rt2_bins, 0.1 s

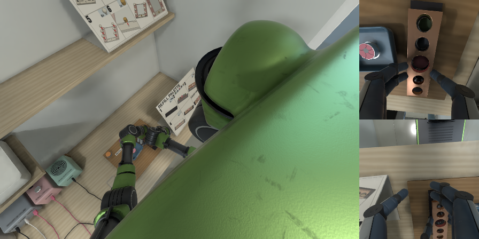R 333 -245 85, -1 2 -100, -3 100 2, 44, tips 0 -31 145, 12 30 147, -12 30 147. L 454 -184 53, -4 2 -100, 2 -100 -2, 42, tips 0 30 145, 12 -29 146, -12 -29 146. Base. Camera 71 -53 969, 28 -38 -88, -80 -60 0

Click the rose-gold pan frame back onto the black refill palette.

0 128 128 128 128 128 128 166 128 128 128 128 128 128 128 128 128 128 130 126 117 128 128 199 128 128 128 128 128 128 128 128 128 128 128 128
